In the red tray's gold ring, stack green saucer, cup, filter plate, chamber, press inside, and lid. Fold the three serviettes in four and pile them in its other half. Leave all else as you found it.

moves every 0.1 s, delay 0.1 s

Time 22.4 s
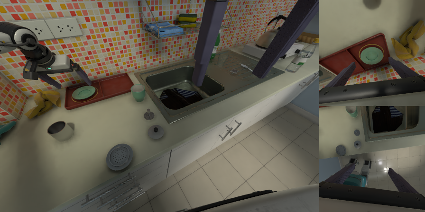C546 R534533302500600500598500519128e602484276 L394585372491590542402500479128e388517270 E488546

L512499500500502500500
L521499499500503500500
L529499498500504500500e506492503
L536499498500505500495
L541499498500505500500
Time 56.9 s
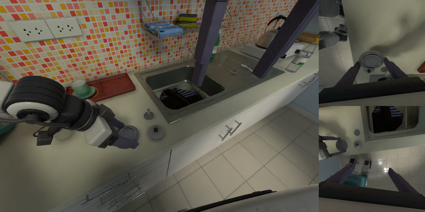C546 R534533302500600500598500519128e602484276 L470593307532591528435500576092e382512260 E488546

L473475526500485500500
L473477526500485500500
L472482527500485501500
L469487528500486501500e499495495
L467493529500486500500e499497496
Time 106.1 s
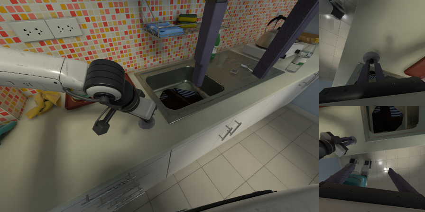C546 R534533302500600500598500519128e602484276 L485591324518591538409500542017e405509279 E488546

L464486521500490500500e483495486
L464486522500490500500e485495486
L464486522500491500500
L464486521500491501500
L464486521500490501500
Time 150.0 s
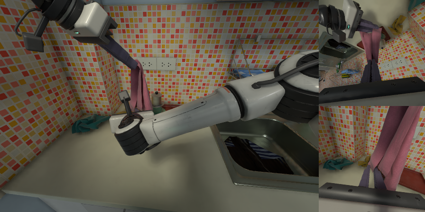C531 R470571358479536591597500523014e554516292 L479521349547566559422500562003e387511281 E506531

hold
R501500500500500500497
hold
R500500500500500500497
hold
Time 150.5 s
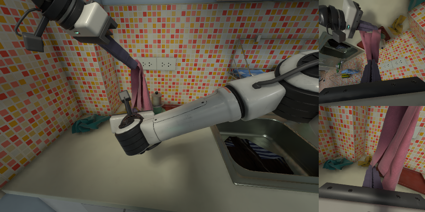C531 R471571358479536591597500523002e554516292 L479521349547566559422500562003e387511281 E506531

hold
R500500500500500500504
hold
hold
hold
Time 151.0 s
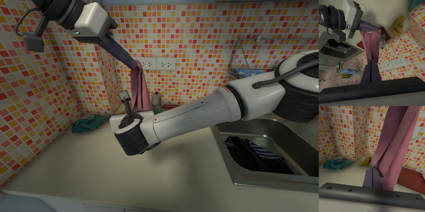C531 R470571358479536591597500523002e554516292 L479521349547566559422500562003e387511281 E506531

hold
hold
hold
hold
hold
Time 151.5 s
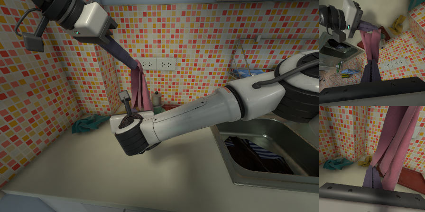C531 R470571358479536591597500523002e554516292 L479521349547566559422500562003e387511281 E506531

hold
hold
hold
R503499499
R508498498499499499500 L500501501
R514496497497498499500 L501502501499501501500
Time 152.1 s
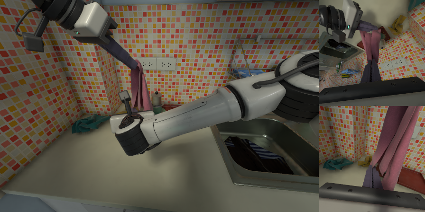C531 R471571357479536591597500523002e554516291 L479521349547566559422500562003e387511281 E506531

R519495497496498499500 L501503500
R523494496496497499500 L501503500
R526493494495497498500 L500504501
R528493494494497498500 L501504501499501501500
R529493495495496498500 L501504500
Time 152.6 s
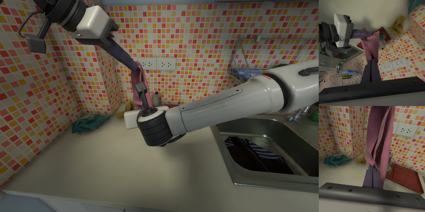C531 R482568355475543587596500527002e568511289 L479522349547567558422500563003e387511281 E506531

R529493494495496498500 L501503500499501501500
R528493494495497498500 L501503500
R528493494495497498500e530489481 L501504500499501501500
R528493494494497498500e530488479 L501504501
R527491494494497498500e528490479 L501504501499501501500
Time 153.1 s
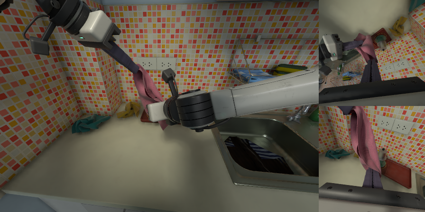C531 R498563352471552580594499534002e587505280 L479524349547569556423500564003e388511282 E506531

R526489494495497498500e525491479 L501505500
R524486494495497498500 L502506499499500501500
R522483494494497497500 L502507499498500501500
R520481495494497497500 L503508498498500502500
R518479495494497497500 L503509498498500502500
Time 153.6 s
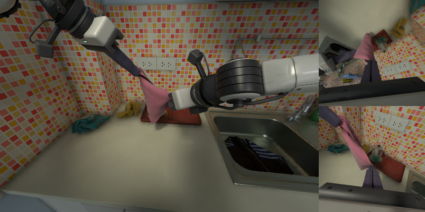C531 R512556348469561573592500540002e600500268 L480527349546571554424500565003e388512283 E506531

R519478494494498497500 L503509497498500502500
R519477493494498497500 L503509497498500501500
R518477493494497497500 L503509497498500501500
R517479494494497497500 L503509497498501502500
R516481495494498497500 L503508498498501502500
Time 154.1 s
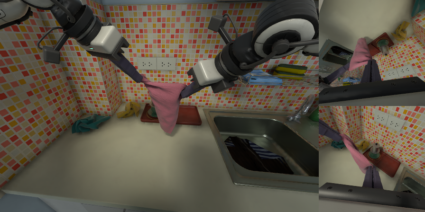C531 R522544345469571563590500544002e606498260 L482532348544574551424500565003e390512285 E506531

R514484495495498498500 L502507498498500501500
R510488497497499498500 L501505499
R506492498499499499500 L501503499500500501500
R503497499
hold
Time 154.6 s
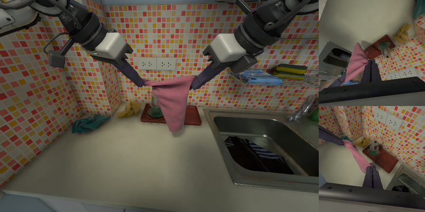C531 R529536342469576557588500547002e608498258 L483536347542576549424500565003e391512286 E506531

R500500500
hold
hold
hold
hold
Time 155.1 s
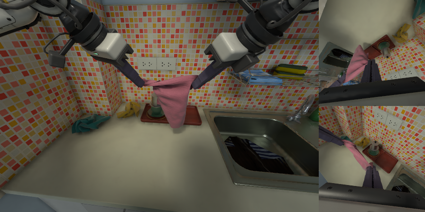C531 R529536342469576557588500547002e608498258 L483536347542576549424500565003e391512286 E506531

hold
hold
hold
hold
hold
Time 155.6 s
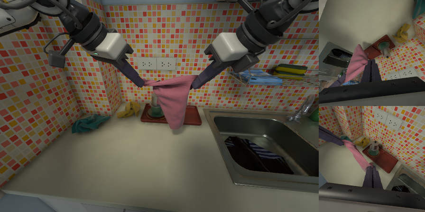C531 R529536342469576557588500547002e608498258 L483536347542576549424500565003e391512286 E506531

hold
hold
hold
hold
hold
